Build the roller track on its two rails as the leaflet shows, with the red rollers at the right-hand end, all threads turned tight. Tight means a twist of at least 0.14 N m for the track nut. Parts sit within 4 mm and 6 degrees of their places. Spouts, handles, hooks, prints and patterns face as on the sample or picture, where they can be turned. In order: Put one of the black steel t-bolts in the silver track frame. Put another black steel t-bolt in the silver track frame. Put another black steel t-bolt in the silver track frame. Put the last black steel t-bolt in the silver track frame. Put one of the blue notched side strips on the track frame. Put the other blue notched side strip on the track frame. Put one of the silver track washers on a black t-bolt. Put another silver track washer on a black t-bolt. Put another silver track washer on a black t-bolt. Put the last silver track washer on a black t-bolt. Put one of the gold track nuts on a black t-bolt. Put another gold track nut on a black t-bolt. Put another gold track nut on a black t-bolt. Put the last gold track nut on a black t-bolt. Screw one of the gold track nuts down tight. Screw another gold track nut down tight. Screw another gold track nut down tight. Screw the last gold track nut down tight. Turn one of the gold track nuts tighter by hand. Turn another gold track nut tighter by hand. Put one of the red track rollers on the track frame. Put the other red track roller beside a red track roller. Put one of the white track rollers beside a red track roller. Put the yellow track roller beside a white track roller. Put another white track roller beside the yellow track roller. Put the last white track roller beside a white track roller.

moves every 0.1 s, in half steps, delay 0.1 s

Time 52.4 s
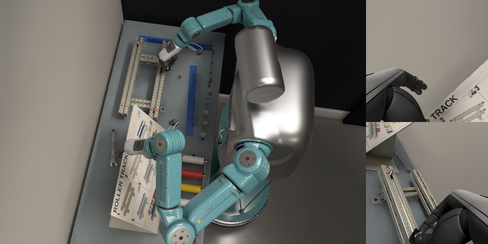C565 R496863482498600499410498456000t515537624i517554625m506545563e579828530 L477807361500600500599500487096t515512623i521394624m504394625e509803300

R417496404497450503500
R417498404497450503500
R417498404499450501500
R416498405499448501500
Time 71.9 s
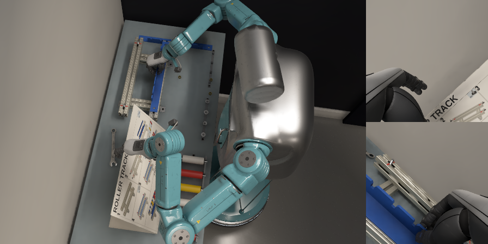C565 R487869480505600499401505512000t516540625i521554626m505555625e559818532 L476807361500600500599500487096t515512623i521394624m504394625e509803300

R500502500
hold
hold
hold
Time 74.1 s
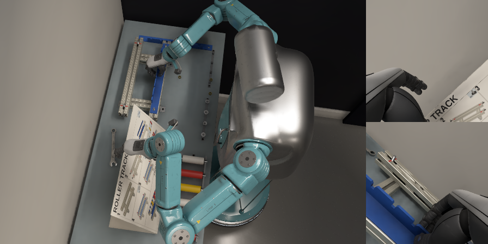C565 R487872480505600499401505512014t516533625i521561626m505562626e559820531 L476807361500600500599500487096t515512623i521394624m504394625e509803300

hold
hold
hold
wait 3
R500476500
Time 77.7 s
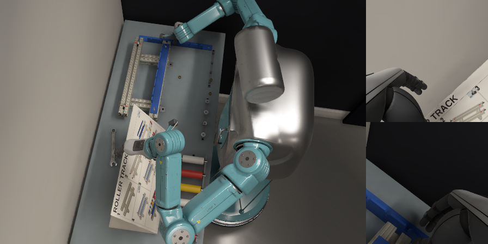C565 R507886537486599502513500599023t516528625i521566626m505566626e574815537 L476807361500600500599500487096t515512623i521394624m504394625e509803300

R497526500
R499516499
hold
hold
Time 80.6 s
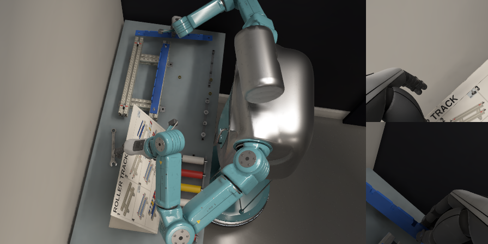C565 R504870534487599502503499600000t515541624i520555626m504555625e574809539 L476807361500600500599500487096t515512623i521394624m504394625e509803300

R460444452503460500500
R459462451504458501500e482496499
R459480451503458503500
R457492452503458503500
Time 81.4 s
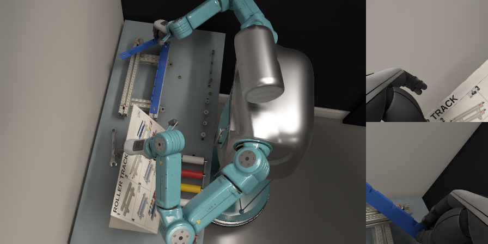C565 R487856513485599498446493584000t515541624i520555626m504555625e566810537 L476807361500600500599500487096t515512623i521394624m504394625e509803300

R459500451503456503500
R459500451502456504500
R459500451502458504500
R459500451502458504500
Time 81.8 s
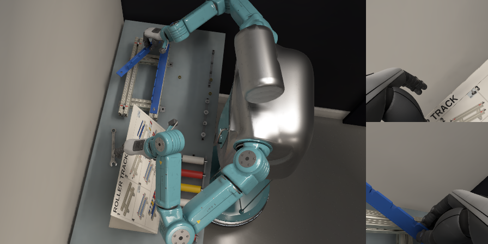C565 R478857502484599495422490562000t515541624i520555626m504555625e562813535 L476807361500600500599500487096t515512623i521394624m504394625e509803300

R457502449502456504500
R457504452502458504500t500513496i500490496
R459512453500458506500
R461522453499460504500e476506488
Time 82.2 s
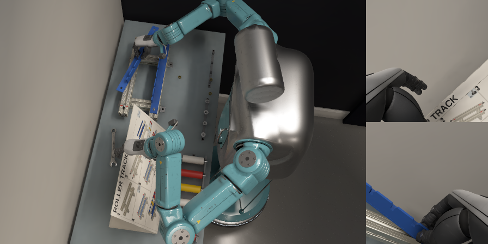C565 R469857491484598492407487535000t515541624i521555626m504555625e557815533 L476807361500600500599500487096t515512623i521394624m504394625e509803300

R472530466500470503500
R482532478500482503500
R493522490
R499508499500498500500
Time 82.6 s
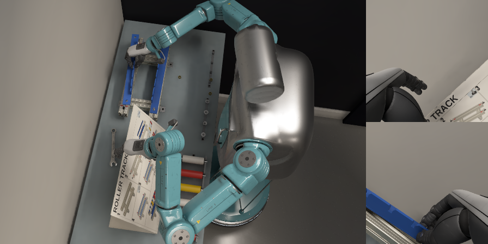C565 R462863483484598488402485513000t514541625i521554625m504556626e553818530 L476807361500600500599500487096t515512623i521394624m504394625e509803300

hold
hold
hold
hold
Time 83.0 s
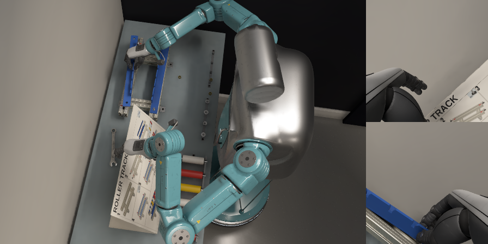C565 R462865483484598488402486512000t514541625i521554625m504556626e553818530 L476807361500600500599500487096t515512623i521394624m504394625e509803300

R500502500500502500500
R500504500500504500500
R501504499500506500500t502513495m500494497
R501504499500508500500
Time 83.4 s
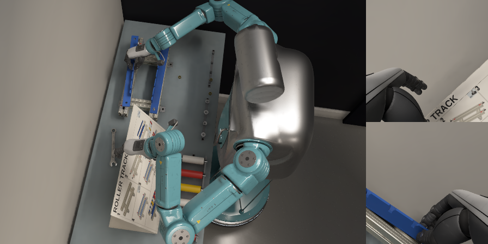C565 R462865483484598488402486513000t514541625i521555625m504556626e553819529 L476807361500600500599500487096t515512623i521394624m504394625e509803300

R500506497500506500500
R499504499500506500500
R500504500501506499500
R500504500501506499500
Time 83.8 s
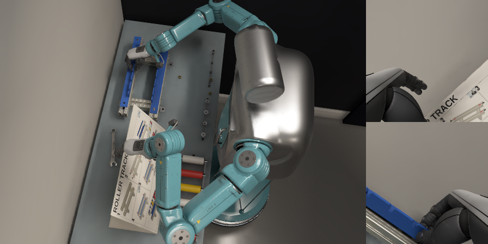C565 R462866483484598489403486518000t514541625i521554625m504556626e553820528 L476807361500600500599500487096t515512623i521394624m504394625e509803300

R500504500
R500502500
R501502499
R501504499
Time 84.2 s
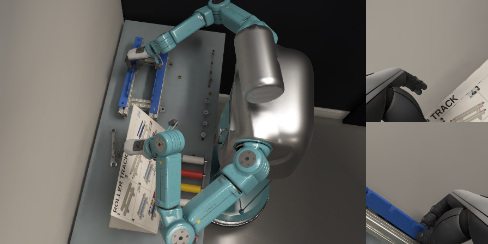C565 R462867483484598490403486520000t515541625i521555625m504556626e552821528 L476807361500600500599500487096t515512623i521394624m504394625e509803300

R500504500
R500504500
R500504500
R500504500
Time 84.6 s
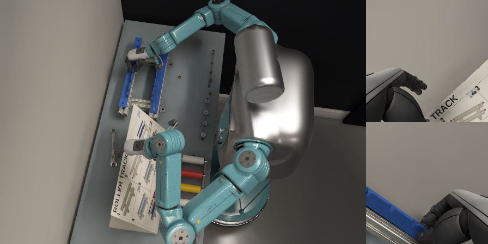C565 R462868483484598490403486520000t514541625i521554625m504556625e552821528 L476807361500600500599500487096t515512623i521394624m504394625e509803300

R500504500
hold
hold
hold
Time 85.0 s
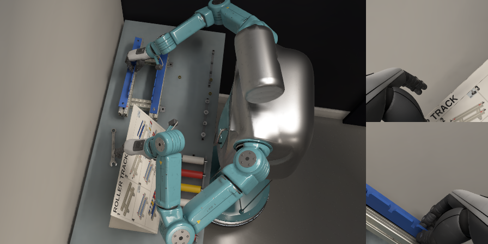C565 R462869483484598490403486520000t514540625i521554625m504555625e552821528 L476807361500600500599500487096t515512623i521394624m504394625e509803300

R499500501500500497500
R497498500500500494500
R497498500498500493500
R497498500498500493500
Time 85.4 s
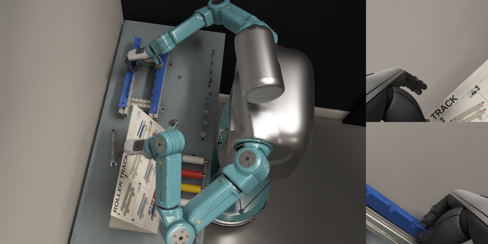C565 R462869483486598490403488520000t514540625i521554625m504555625e552821527 L476807361500600500599500487096t515512623i521394624m504394625e509803300

R497498500500500494500
R497498500500500494500
R497498500498500493500
R497496500498500493500
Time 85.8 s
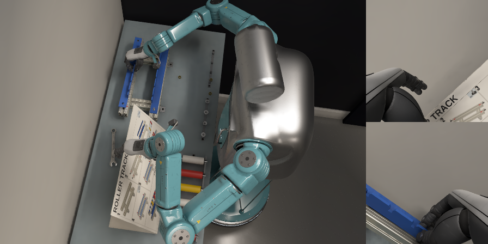C565 R462868483491599489402493520000t514540625i521554625m504555625e550820527 L476807361500600500599500487096t515512623i521394624m504394625e509803300

R497496500500500494500
R497496500500500494500
R497496500501500493500
R499496499501500493500
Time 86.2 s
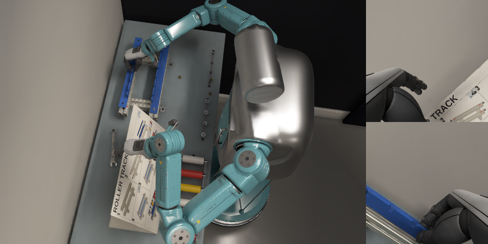C565 R461868483495599488402498520000t514540625i521554625m504555625e548820526 L476807361500600500599500487096t515512623i521394624m504394625e509803300

R500496500498498496500
R504498501
R503498503500498500500
R501500499
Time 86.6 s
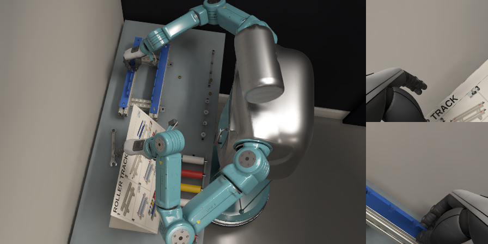C565 R462867483499599488402501519000t514540625i521554625m504555625e547819526 L476807361500600500599500487096t515512623i521394624m504394625e509803300

R500502500
R500504500
R500504500
R500504500
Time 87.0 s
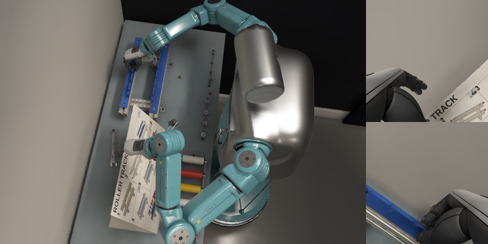C565 R462868483499599488402501519000t514540625i521554625m504555625e547819526 L476807361500600500599500487096t515512623i521394624m504394625e509803300

R500504500
hold
hold
R500500500
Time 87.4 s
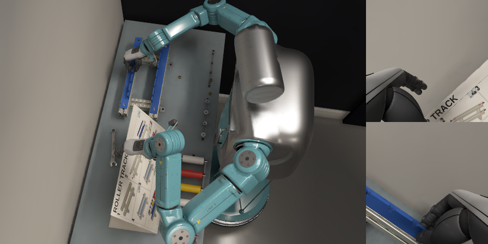C565 R462869483499599488402501519000t514540625i521554625m504555625e547820526 L476807361500600500599500487096t515512623i521394624m504394625e509803300

hold
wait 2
R503498500500500503500
R503496500500500506500
R503496500500500506500
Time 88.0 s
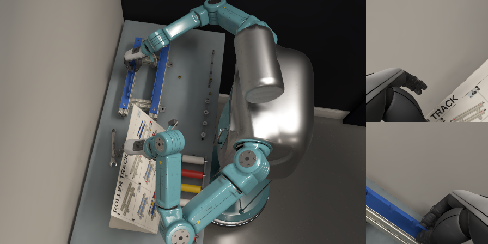C565 R462869483498599488402501519000t514540625i521554625m504555625e547820526 L476807361500600500599500487096t515512623i521394624m504394625e509803300

R503496500500500506500
R503496500499500507500
R500496500499500507500
R499496501500498506500
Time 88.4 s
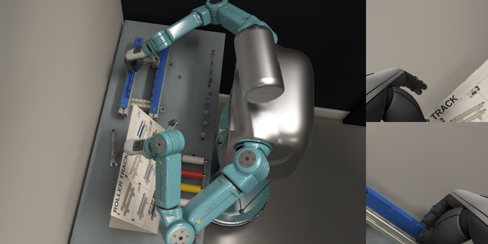C565 R462869483493599488402496519000t514540625i521554625m504555625e549820527 L476807361500600500599500487096t515512623i521394624m504394625e509803300

R497496500500496503500
R497498500
R499500499
R501502499t503514495i499492497
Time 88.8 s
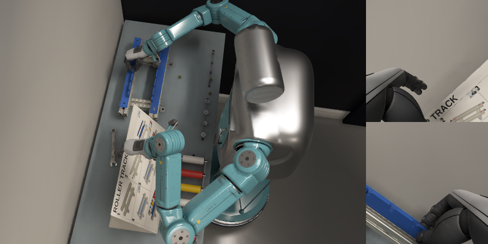C565 R462868483492599488402494517000t514540625i521554625m504555625e550820527 L476807361500600500599500487096t515512623i521394624m504394625e509803300

R500502500
R500502500499500501500
R500502500
hold
